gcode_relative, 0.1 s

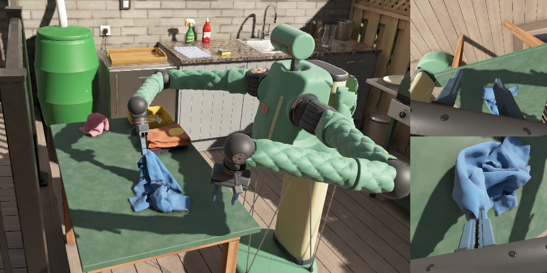R 737 -91 948, 0 46 -89, 0 89 46, 4. L 680 561 1112, 0 -26 -96, 86 -48 14, 51. Base. Camera 1232 1521 1856, -40 -81 -44, -91 41 7

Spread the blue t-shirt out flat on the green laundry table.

T1 G91 G1 X-0.2 Y-12.7 Z-13.0 A-0.6 B-0.4 C0.0 S0.0
